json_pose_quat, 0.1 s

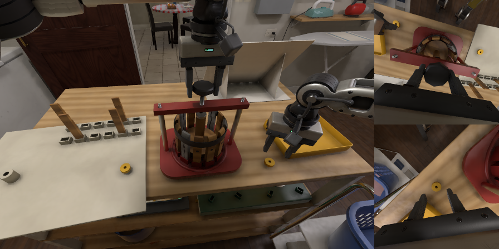R 433 -235 74, 0 0 -100, 28 96 0, 50. L 467 1 247, 0 0 -100, -22 97 0, 55. Base. Head 5 44. Camera 123 8 462, 71 7 -70, 10 -100 0
{"right": {"position": [0.433, -0.235, 0.074], "rotation": [0.001, 0.143, 0.990, 0.000], "gripper": 0.050}, "left": {"position": [0.467, 0.001, 0.247], "rotation": [0.000, 0.112, -0.994, -0.002], "gripper": 0.055}, "base": [0.000, 0.000, 0.000], "head": [0.096, 0.771]}

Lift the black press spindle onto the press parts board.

{"right": {"position": [0.432, -0.235, 0.075]}, "left": {"position": [0.466, 0.001, 0.273], "rotation": [-0.001, 0.112, -0.994, 0.000], "gripper": 0.045}, "head": [0.098, 0.770]}
